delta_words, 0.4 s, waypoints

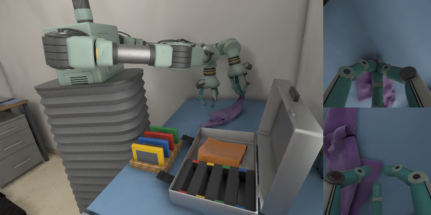R 212 341 887, 0 100 0, -16 0 99, 28, tips 0 -22 146, 19 11 146, -19 11 146. L 381 311 921, 16 96 -22, 76 -27 -59, 0, tips 0 7 146, 9 -4 147, -6 -2 147. Base. Camera 1204, -4 35 93, 99 11 0

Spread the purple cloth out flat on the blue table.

R right 0 open 1t500500500i500500500m499500500 L near 2 tipaway 0 close 1t500490494i486507492m515507490 B500501500
